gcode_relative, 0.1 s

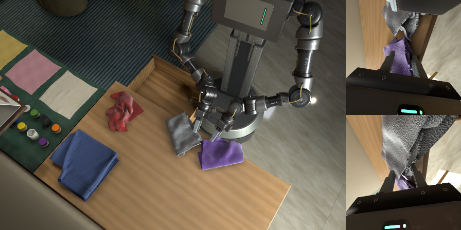R 575 -42 850, 74 3 -67, -67 1 -74, 45. L 583 65 847, 71 -21 -67, -65 15 -74, 45. Base. Camera 1282 213 2482, -40 -22 -89, -44 90 -3

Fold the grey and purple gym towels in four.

T1 G91 G1 X1.2 Y0.8 Z0.1 A0.1 B2.5 C0.2 S42.4
T2 G91 G1 X0.4 Y-0.1 Z-0.6 A0.4 B1.7 C0.0 S40.4
